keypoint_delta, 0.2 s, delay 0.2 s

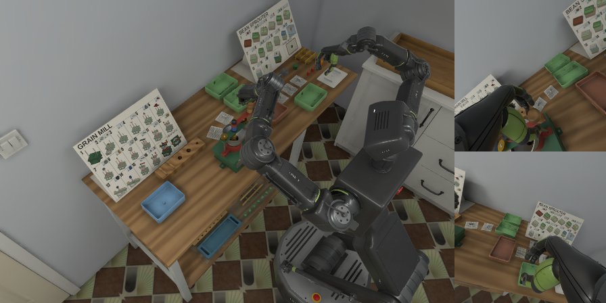R 392 969 1122, -20 97 -16, -61 1 80, 26, tips 15 26 124, 24 67 125, 6 67 125, -10 40 66, -22 39 60. L 80 1026 977, 0 100 2, 76 1 -65, 42, tips 15 -18 124, 24 -75 125, 6 -75 125, -10 -41 63, -22 -39 57. Base. Camera 1287, -1 81 59, 100 1 0

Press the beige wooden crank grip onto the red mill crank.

R500500500t500499500m500500500r500500500l500500500 L500490500503500496496500502t500501500i500500500m500500500r500501502l500500503 B500500500
